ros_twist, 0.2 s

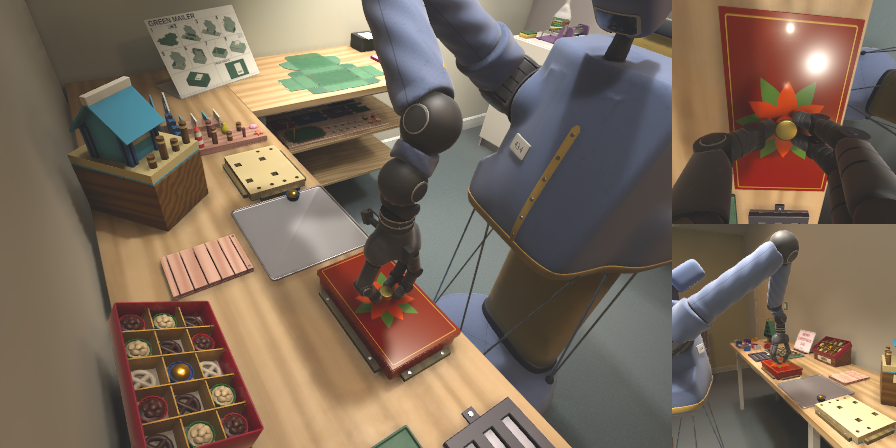R 577 157 71, -3 0 -100, -97 -23 3, 19, tips 0 -21 176, 15 20 178, -15 20 178. Base. Camera 855 599 674, -26 -71 -65, -95 31 5

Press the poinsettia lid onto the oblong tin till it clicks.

twist: {linear: {x: -0.003, y: -0.005, z: -0.022}, angular: {x: 0.00, y: 0.00, z: 0.00}}
gripper: {position: 0.004}
thumb: {thumb_x: 0.000, thumb_y: 0.000, thumb_z: 0.000}
index: {index_x: 0.000, index_y: 0.000, index_z: 0.000}
middle: {middle_x: 0.000, middle_y: 0.000, middle_z: 0.000}
cmd_vel: {linear: {x: 0.000, y: 0.000}, angular: {z: 0.00}}
